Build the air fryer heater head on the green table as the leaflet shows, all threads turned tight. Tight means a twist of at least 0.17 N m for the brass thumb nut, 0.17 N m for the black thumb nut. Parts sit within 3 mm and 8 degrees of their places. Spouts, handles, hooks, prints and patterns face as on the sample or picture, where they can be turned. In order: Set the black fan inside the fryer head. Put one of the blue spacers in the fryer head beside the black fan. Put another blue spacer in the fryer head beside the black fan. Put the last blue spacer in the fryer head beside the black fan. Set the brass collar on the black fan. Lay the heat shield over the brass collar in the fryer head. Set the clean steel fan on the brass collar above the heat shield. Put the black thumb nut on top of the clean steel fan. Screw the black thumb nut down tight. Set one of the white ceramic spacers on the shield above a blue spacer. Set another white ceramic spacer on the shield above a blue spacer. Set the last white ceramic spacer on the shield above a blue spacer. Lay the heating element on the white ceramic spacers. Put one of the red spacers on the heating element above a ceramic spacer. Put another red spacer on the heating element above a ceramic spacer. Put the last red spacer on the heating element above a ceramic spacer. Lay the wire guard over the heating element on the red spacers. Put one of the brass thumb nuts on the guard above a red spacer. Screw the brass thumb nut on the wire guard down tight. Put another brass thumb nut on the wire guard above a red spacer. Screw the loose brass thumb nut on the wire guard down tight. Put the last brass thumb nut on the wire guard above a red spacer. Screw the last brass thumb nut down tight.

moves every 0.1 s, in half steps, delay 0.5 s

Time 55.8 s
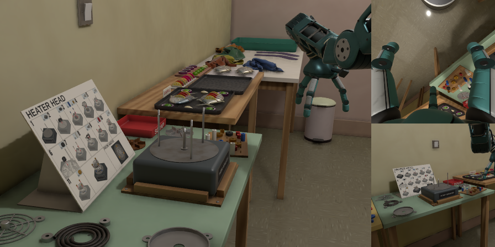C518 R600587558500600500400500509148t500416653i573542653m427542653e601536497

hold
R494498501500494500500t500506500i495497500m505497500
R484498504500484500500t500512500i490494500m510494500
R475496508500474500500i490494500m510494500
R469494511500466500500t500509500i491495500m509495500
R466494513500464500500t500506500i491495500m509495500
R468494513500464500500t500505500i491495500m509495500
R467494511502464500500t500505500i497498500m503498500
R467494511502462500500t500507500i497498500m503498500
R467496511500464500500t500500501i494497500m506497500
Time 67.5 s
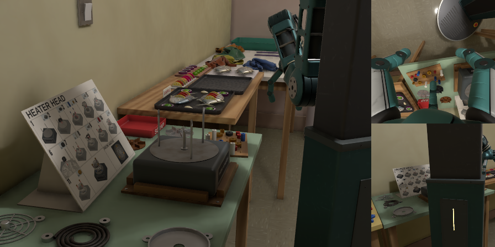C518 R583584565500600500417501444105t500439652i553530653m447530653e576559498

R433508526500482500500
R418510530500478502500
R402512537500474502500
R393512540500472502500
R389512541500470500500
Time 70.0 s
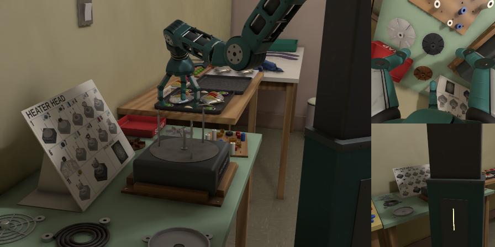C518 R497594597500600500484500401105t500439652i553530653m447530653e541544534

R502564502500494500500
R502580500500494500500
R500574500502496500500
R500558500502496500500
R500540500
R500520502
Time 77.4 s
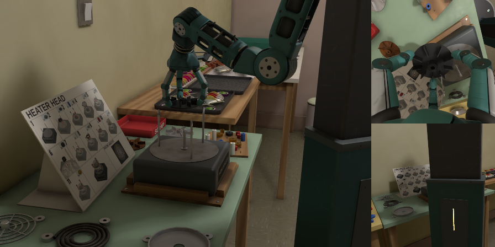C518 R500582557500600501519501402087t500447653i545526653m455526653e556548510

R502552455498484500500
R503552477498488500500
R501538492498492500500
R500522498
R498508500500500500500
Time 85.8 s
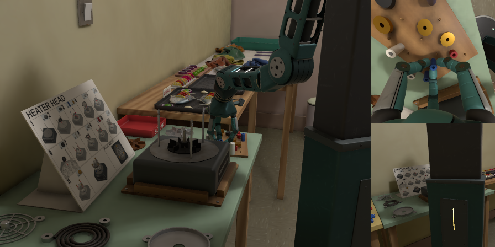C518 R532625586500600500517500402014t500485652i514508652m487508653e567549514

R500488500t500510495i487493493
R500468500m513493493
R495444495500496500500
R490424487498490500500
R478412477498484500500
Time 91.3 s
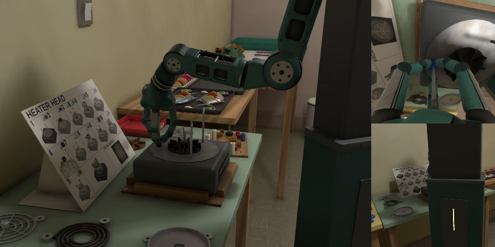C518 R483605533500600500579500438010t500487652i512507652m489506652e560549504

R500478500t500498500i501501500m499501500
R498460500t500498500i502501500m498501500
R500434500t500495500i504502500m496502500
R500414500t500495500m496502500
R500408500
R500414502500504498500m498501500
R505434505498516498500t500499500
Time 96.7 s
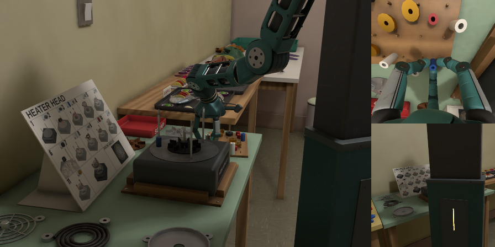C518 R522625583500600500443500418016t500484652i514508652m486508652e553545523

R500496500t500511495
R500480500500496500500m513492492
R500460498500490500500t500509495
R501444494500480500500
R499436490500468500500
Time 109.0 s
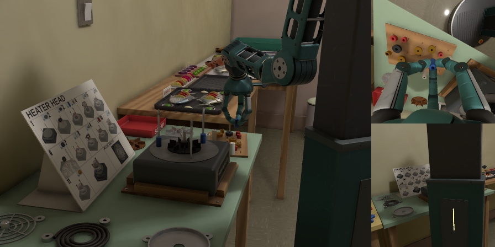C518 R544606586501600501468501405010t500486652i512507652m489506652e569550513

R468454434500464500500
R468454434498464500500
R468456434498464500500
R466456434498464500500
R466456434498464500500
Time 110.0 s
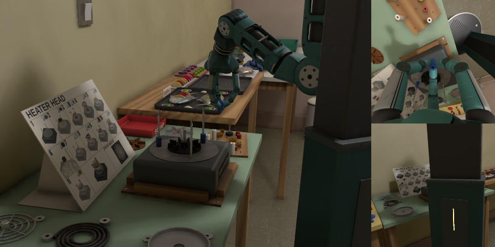C518 R526582551500600501534501406010t500486652i512507652m489506652e579551496

R463488425498464500500
R462494423498466500500
R463498427498466500500
R466500432498468500500
R472500444498474502500
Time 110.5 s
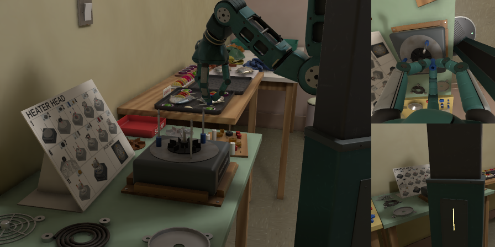C518 R517574533500600501563500422010t500486652i512507652m489506652e580551497

R480500458498482502500
R488500475498488500500
R495500491
hold
Ri489493493m511492493
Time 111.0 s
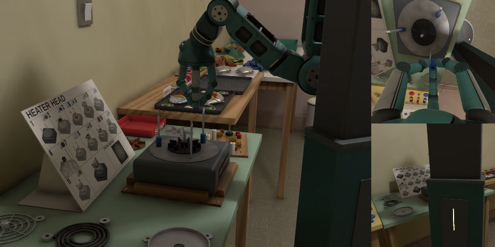C518 R508573514500600500584500445010t500486652i512507652m489506652e577551499

hold
R500504502
R501514504
R501520504
R502518502
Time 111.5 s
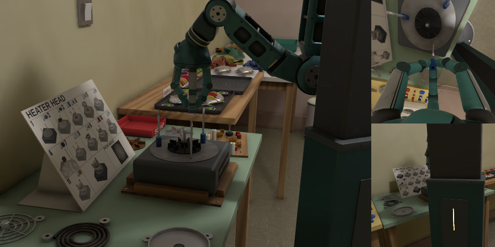C518 R505573509500600500587500451010t500486652i512507652m489506652e576551499

R500516500i489493493m511492493
R500514500m511492493
R500512500i489493494m511492493
R500510500i489493494m511492493
R500508500i489493494m511492493
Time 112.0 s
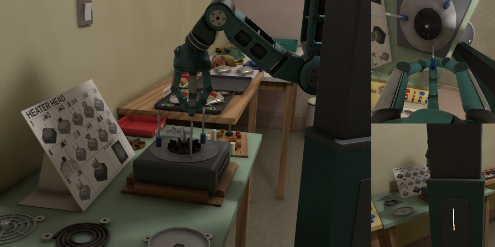C518 R505576510500600500587500451010t500486652i512507651m489506652e577551499

Ri489492493m511492493
Rm511492493
Ri489492494m511492493
Ri489493494m511492493
R500512500t500510495i489493494m511492493
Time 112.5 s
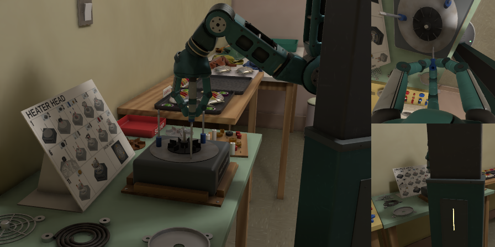C518 R505579510500600500587500451010t500486652i512507651m489506652e579551499

R500534500i489492493m511492493
R500554500i489492493m511492493
R500564500i489492493m511492493
R500570500i489492494m511492493
R500572500i489492494m511492493
R500564500i489492494m511492493
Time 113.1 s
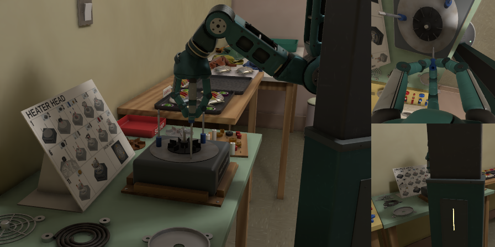C518 R505580510500600500587500451010t500486652i512507652m489506652e580551499

R500552500i489492493m511492493
R500534500i489492493m511492493
Ri489492493m511492493
R500502500i489492493m511492493
R500500500i489492494m511492494
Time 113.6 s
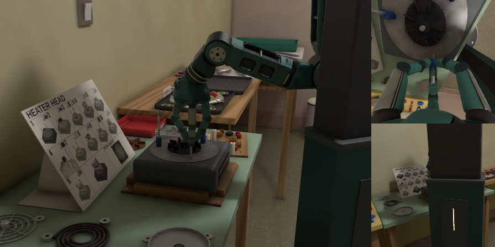C518 R505597510501600500587499451010t500486652i512507652m489506652e585550499

Ri489492494m511492494
Rt500505498i494496497m506496497
R500498500t500499500i500500499m500500499
R500496500i501500500m499500500
R500496500t500498500i501501500m499501500
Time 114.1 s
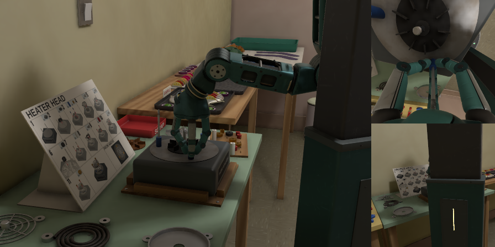C518 R505605510500600500587500451010t500486652i512507652m489506652e587550499

R500486500t500498500i502501500m499501500
R500470500t500497500i502501500m498501500
R500446500i502501500
R500420500i502501500m497502500
R500406500t500499500i502501500m497502500
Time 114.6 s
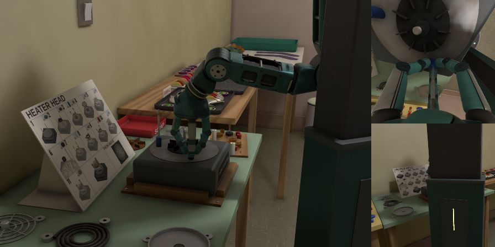C518 R505604510500600500587500451013t500484652i513507652m488507652e587550499

R500406500
R500422500
R500442500
R500464500i501501500
hold
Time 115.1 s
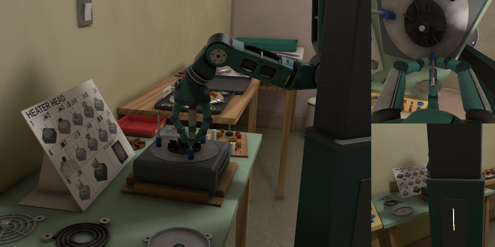C518 R505593510500600500587500451018t500481652i515509652m486508652e585551499

hold
Rt500499500
hold
B504500498
B515500494
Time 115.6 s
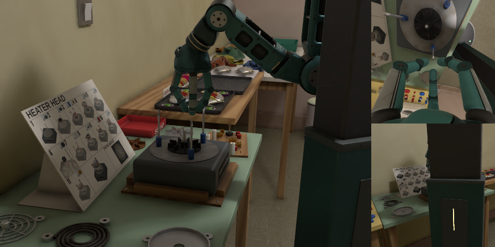C518 R505575510500600500587500451022t500481652i517510652m483510652e578551499

B530500488
B544499483
B554499479
B557499479
R499500506 B554499480
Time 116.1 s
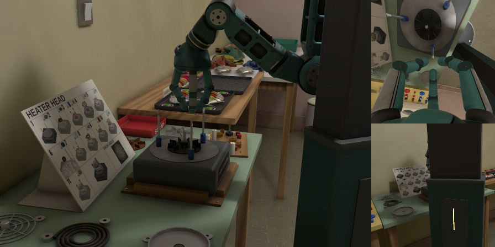C518 R505575511500600500587500451023t500480652i517510652m483510652e577551499

B545499483
B533500488
B517500495
hold
hold
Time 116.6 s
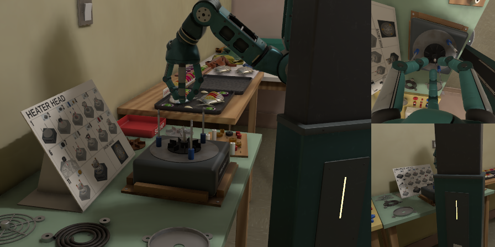C518 R499575541500600499584499445023t500480652i517510652m483510652e571551521

hold
hold
hold
R505508518500510500500
R514514526500520500500
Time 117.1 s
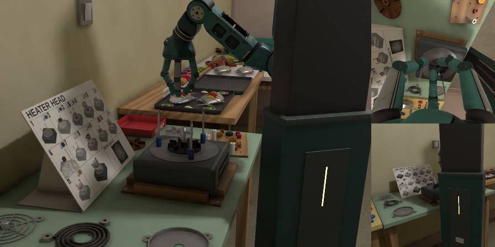C518 R497575554500600499582499443023t500480652i517510652m483510652e567551536

R521520533500528500500
R524522541500532500500
R525524547500536500500
R525526549500536500500
R526526551502536500500
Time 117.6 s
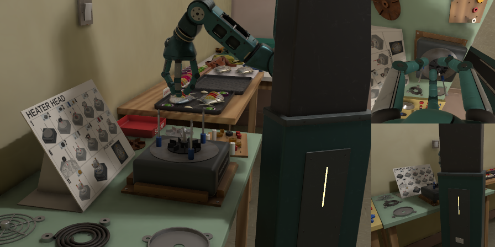C518 R497576555500600500579500439023t500480652i517510652m483510652e568551535

R525526549502538500500
R525526547502538500500
R525526547502538500500
R525526549500536498500
R525526549500536498500
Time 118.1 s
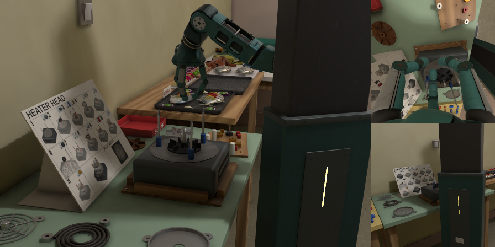C518 R504582566500600499557499418023t500480652i517510652m483510652e571551534

R525524549502536500500
R525524549502538500500
R525526547502538500500
R525526547502536500500
R525526547500536500500
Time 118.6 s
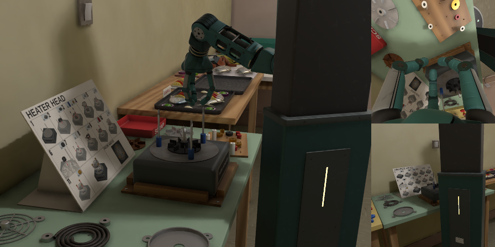C518 R511589579500600499526499404023t500480652i517510652m483510652e571551533

R525526549500536500500
R525526549502536498500
R525524549502536498500
R525524547500538500500
R525526547500538500500
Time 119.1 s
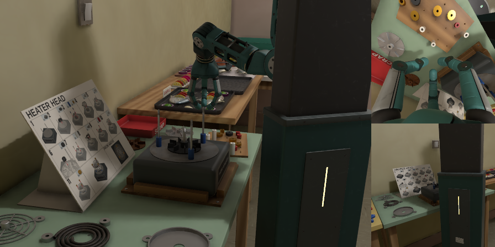C518 R518596592500600500493500400023t500480652i517510652m483510652e568551534

R525526549502536500500
R525526549502536500500
R525524549500536498500
R525524549500538498500
R525526547502538500500
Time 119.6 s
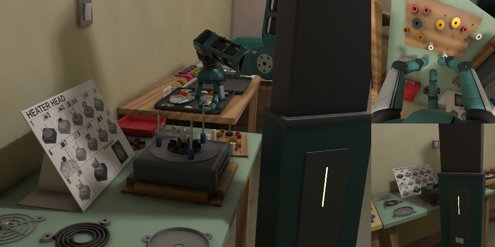C518 R524603605500600499459499409023t500480652i517510652m483510652e562551539

R525526547502536500500
R523528543500536500500
R517530536500534500500
R511528523500528500500
R506524511502520500500
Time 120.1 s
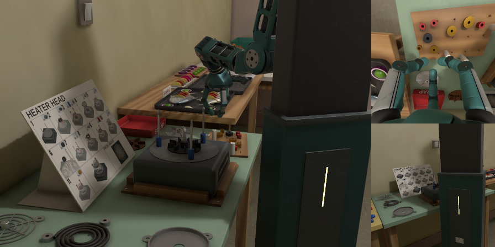C518 R531610618500600499431499427023t500480652i517510652m483510652e556549549

R503514504
R500504500500504498500
hold
R500500500500500500500
hold
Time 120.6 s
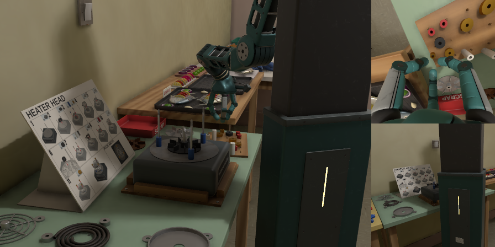C518 R536617627500600499413499451023t500480652i517510652m483510652e552546561

R500504500
R501520496
R501538496
R502546498
R500540500
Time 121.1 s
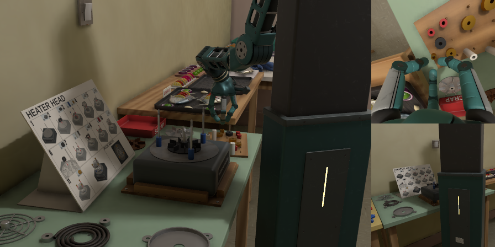C518 R536618627500600500412500453023t500480652i517510652m483510652e551545562

R500524500
hold
hold
hold
Rt500504500i497498500m503498500
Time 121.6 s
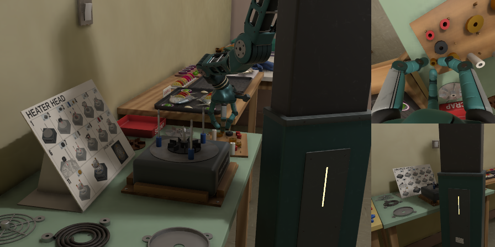C518 R536626626500600500412500453023t500480652i517510652m483510652e550545564

hold
Rt500504500m504498500
Rt500504500i496498500m504498500
Rt500504500m504498500
Rt500504500i496498500m504498500
Rt500501500i498499499m502499499
Rt500505497i493496496m507496495
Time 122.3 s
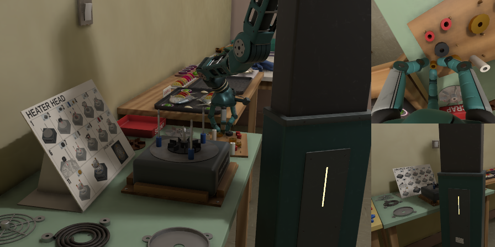C518 R536628626500600500412500453018t500483652i516509652m485509652e550544565

Rt500509495i488493493m512493492
Rt500510494i487493492m513492492
R500490498500498500500t500509495
R499472496500494500500
R494456485500486500500
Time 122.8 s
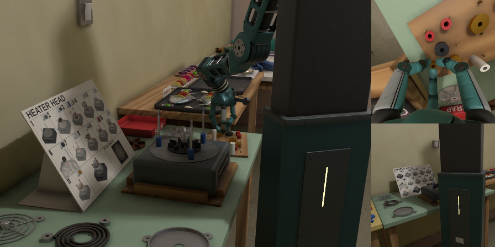C518 R536628626500600500412500453012t500486653i513508653m488507653e550544565

R487448466500476500500
R480448446500466500500
R476450433500462500500
R475452427500462500500
R475452427498464500500
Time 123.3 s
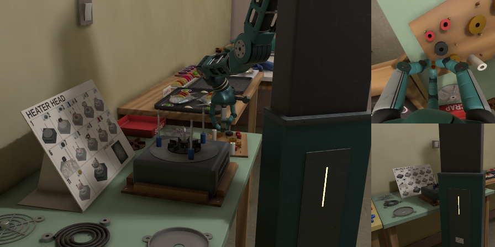C518 R536625626500600500412500452010t500487651i512507651m489506652e551545563

R473452427498464500500
R473452427498462500500
R473454427498462500500
R473452429498462500500
R473452427498464500500
